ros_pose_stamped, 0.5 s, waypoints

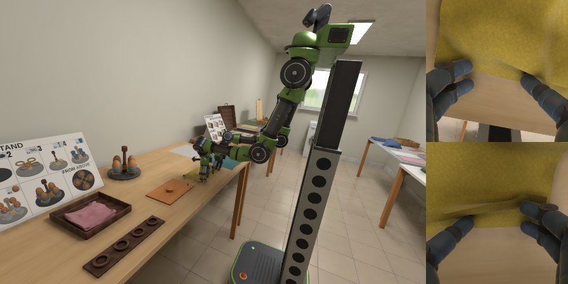R 484 -21 838, 14 -2 -99, -2 -100 2, 50, tips 0 -34 146, 12 32 147, -12 33 147. L 486 126 838, -14 1 -99, 12 -99 -3, 51, tips 0 34 145, 12 -34 147, -12 -33 147. Base. Camera 26 1184 1381, 37 -89 -26, -91 -41 11
right_pose: {position: {x: 0.4841, y: -0.0215, z: 0.8380}, orientation: {x: 0.997, y: -0.011, z: 0.069, w: 0.012}}
right_gripper: {position: 0.0496}
right_thumb: {thumb_x: 0.0000, thumb_y: -0.0339, thumb_z: 0.1455}
right_index: {index_x: 0.0115, index_y: 0.0325, index_z: 0.1467}
right_middle: {middle_x: -0.0115, middle_y: 0.0331, middle_z: 0.1465}
left_pose: {position: {x: 0.4864, y: 0.1257, z: 0.8383}, orientation: {x: -0.996, y: -0.061, z: 0.069, w: 0.011}}
left_gripper: {position: 0.0505}
left_thumb: {thumb_x: 0.0000, thumb_y: 0.0343, thumb_z: 0.1454}
left_index: {index_x: 0.0115, index_y: -0.0340, index_z: 0.1470}
left_middle: {middle_x: -0.0115, middle_y: -0.0326, middle_z: 0.1466}
base: {forward: 0.0000, left: 0.0000, turn_left: 0.000}

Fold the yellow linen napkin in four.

right_pose: {position: {x: 0.4859, y: -0.0222, z: 0.8349}, orientation: {x: 0.998, y: -0.003, z: 0.069, w: 0.011}}
right_gripper: {position: 0.0502}
right_thumb: {thumb_x: 0.0000, thumb_y: -0.0340, thumb_z: 0.1458}
right_index: {index_x: 0.0115, index_y: 0.0327, index_z: 0.1467}
right_middle: {middle_x: -0.0115, middle_y: 0.0334, middle_z: 0.1471}
left_pose: {position: {x: 0.4871, y: 0.1255, z: 0.8345}, orientation: {x: -0.996, y: -0.061, z: 0.070, w: 0.008}}
left_gripper: {position: 0.0497}
left_thumb: {thumb_x: 0.0000, thumb_y: 0.0348, thumb_z: 0.1458}
left_index: {index_x: 0.0115, index_y: -0.0308, index_z: 0.1469}
left_middle: {middle_x: -0.0115, middle_y: -0.0325, middle_z: 0.1466}
base: {forward: 0.0000, left: -0.0001, turn_left: 0.000}
